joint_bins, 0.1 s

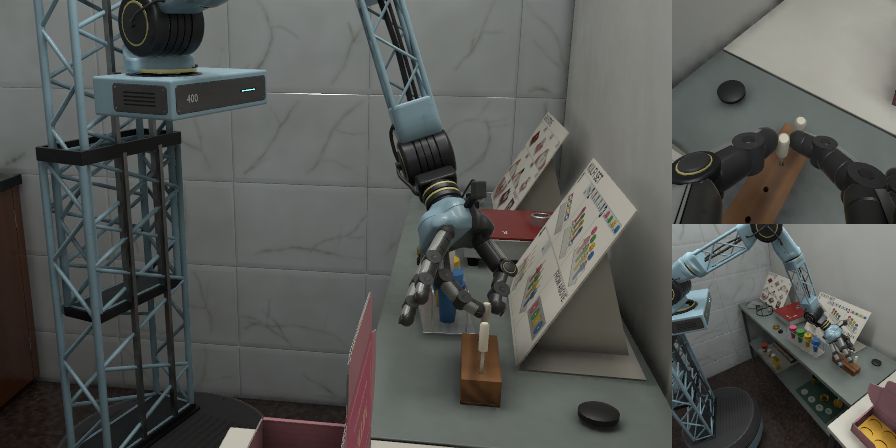R joints 14 61 4 99 49 -38 65, 855 -280 132, 55 -55 -63, -69 -72 3, 8, tips 0 -17 176, 30 112 167, 0 14 177, -30 113 167. Torso joints 676. Camera 1111 -1269 527, -43 86 -27, 89 45 0

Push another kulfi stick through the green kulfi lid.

126 120 128 133 132 130 124 0 128 128 128 128 126 129 128 128 128 128 127 129 128
